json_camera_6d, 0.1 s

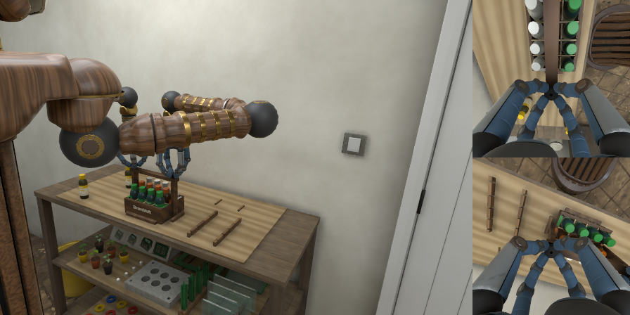R -250 61 1238, -4 96 28, -62 -25 75, 21, tips 0 -20 178, 20 -1 178, 0 21 178, -21 0 178. L -439 23 1327, -2 93 35, 30 34 -89, 21, tips 0 20 178, 20 0 179, 0 -21 178, -20 0 178. Base. Camera 1497, 5 -95 -30
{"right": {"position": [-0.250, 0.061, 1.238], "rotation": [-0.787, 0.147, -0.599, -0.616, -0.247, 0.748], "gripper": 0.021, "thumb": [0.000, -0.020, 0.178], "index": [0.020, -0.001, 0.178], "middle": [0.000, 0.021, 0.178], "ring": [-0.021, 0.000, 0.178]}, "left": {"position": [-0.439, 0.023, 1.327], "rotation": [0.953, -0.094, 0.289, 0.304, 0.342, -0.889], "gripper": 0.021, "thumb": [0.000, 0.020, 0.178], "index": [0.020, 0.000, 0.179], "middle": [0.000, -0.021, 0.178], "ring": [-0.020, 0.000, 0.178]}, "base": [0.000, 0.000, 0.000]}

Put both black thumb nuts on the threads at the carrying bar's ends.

{"right": {"position": [-0.250, 0.062, 1.238], "rotation": [-0.924, 0.068, -0.376, -0.379, -0.278, 0.883], "gripper": 0.007, "thumb": [0.000, -0.008, 0.171], "index": [0.003, 0.001, 0.168], "middle": [-0.002, 0.004, 0.169], "ring": [-0.003, -0.002, 0.168]}, "left": {"position": [-0.439, 0.025, 1.328], "rotation": [0.999, -0.011, 0.038, 0.039, 0.345, -0.938], "gripper": 0.006, "thumb": [0.000, 0.007, 0.171], "index": [0.001, 0.000, 0.168], "middle": [0.001, -0.002, 0.167], "ring": [-0.003, 0.000, 0.169]}, "base": [0.000, 0.000, 0.000]}
